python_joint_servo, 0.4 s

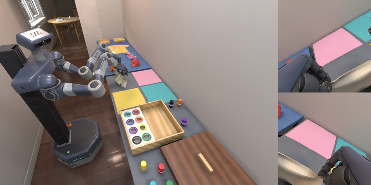R joints 20 97 -73 80 63 -82 65, 598 -26 139, 4 17 -99, 100 -5 3, 0, tips 8 46 118, 20 43 123, 4 66 124, -12 53 121, -28 89 109. L joints -41 88 63 84 -52 -91 -32, 606 131 139, 3 -18 -98, -100 4 -4, 0, tips 16 -33 124, 21 -47 125, 4 -45 125, -12 -45 120, -27 -49 109. Torso joints 400. Base. Camera 373 -1054 750, 28 73 -63, 93 -36 -1
right.servo_j([0.351, 1.687, -1.281, 1.401, 1.096, -1.428, 1.140])
right.gripper.move(0.000)
right.move_thumb(0.008, 0.046, 0.118)
right.move_index(0.020, 0.043, 0.123)
right.move_middle(0.004, 0.066, 0.124)
right.move_ring(-0.012, 0.053, 0.121)
right.move_little(-0.028, 0.089, 0.109)
left.servo_j([-0.722, 1.535, 1.098, 1.465, -0.908, -1.582, -0.551])
left.gripper.move(0.000)
left.move_thumb(0.016, -0.033, 0.124)
left.move_index(0.021, -0.047, 0.125)
left.move_middle(0.004, -0.045, 0.125)
left.move_ring(-0.012, -0.045, 0.120)
left.move_little(-0.027, -0.049, 0.109)
torso.move(0.400)
base.move(0.000, 0.000, 0.000)

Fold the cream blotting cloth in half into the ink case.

right.servo_j([0.327, 1.778, -1.227, 1.328, 1.167, -1.485, 1.088])
right.move_thumb(0.016, 0.045, 0.120)
right.move_index(0.020, 0.038, 0.120)
right.move_middle(0.004, 0.065, 0.124)
right.move_little(-0.027, 0.089, 0.110)
left.servo_j([-0.692, 1.627, 1.031, 1.399, -0.966, -1.641, -0.516])
left.move_thumb(0.016, -0.049, 0.118)
left.move_index(0.020, -0.037, 0.120)
left.move_middle(0.004, -0.041, 0.122)
left.move_ring(-0.012, -0.044, 0.120)
torso.move(0.401)
